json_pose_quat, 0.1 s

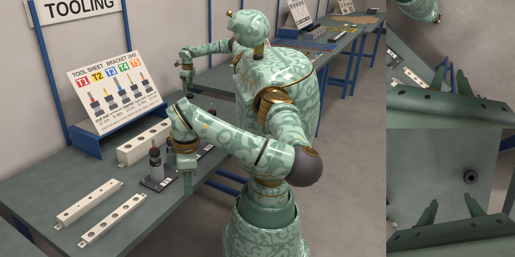R 336 -643 913, 1 1 -100, -50 -87 -1, 64. L 368 456 1065, 0 0 -100, 0 100 0, 30. Base. Camera 367 1116 1602, -2 -88 -48, -100 5 -4
{"right": {"position": [0.336, -0.643, 0.913], "rotation": [0.007, -0.966, 0.258, -0.003], "gripper": 0.064}, "left": {"position": [0.368, 0.456, 1.065], "rotation": [0.002, 0.002, 1.000, 0.000], "gripper": 0.030}, "base": [0.000, 0.000, 0.000]}

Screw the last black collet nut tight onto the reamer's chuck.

{"right": {"position": [0.332, -0.691, 0.894], "rotation": [0.003, -0.981, 0.194, -0.007]}, "left": {"position": [0.368, 0.456, 1.064]}}
